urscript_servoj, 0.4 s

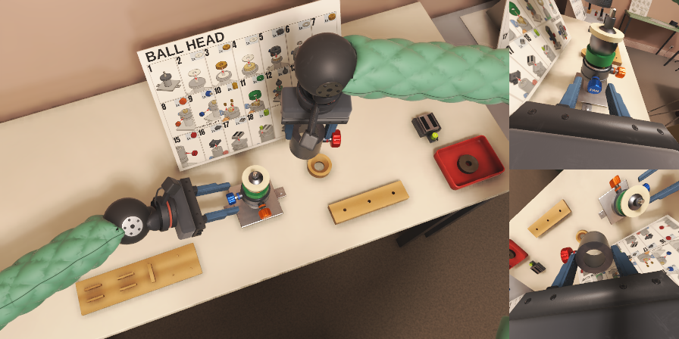R joints 103 40 -79 117 107 -102 -86, 624 -92 226, 0 0 -100, 25 97 0, 62. L joints 92 65 -101 132 135 -21 126, 584 79 82, 9 -93 -34, -100 -9 0, 45. Torso joints 470. Camera 295 99 950, 36 -10 -93, -26 -97 0
servoj([1.7957, 0.7061, -1.3817, 2.0480, 1.8758, -1.7804, -1.5014]) # right
rq_move(112) # right
servoj([1.6106, 1.1275, -1.7567, 2.3035, 2.3496, -0.3679, 2.1979]) # left
rq_move(150) # left
set_torso([0.470])

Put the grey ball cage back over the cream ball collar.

servoj([1.8151, 0.5444, -1.3456, 2.0223, 1.9114, -1.7787, -1.6233]) # right
rq_move(130) # right
servoj([1.6147, 1.1269, -1.7580, 2.3043, 2.3482, -0.3679, 2.2023]) # left
set_torso([0.469])
